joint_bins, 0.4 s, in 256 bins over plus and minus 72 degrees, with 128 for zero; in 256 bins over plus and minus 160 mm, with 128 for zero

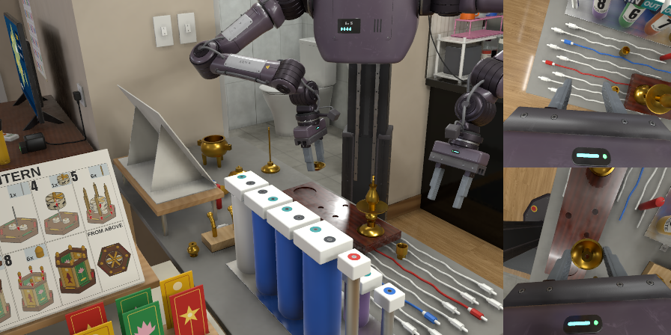R joints 42 48 -79 127 -73 -40 -100, 270 -98 176, 5 17 -98, 97 -25 0, 52. L joints 85 66 -113 109 -38 -14 -85, 492 248 213, 36 -21 -91, -50 -87 0, 50. Torso joints 878. Base. Camera 1552 199 733, -86 -33 -39, -34 94 -5

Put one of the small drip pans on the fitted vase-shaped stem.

164 101 108 118 123 147 152 97 128 128 128 128 128 128 128 117 128 128 128 128
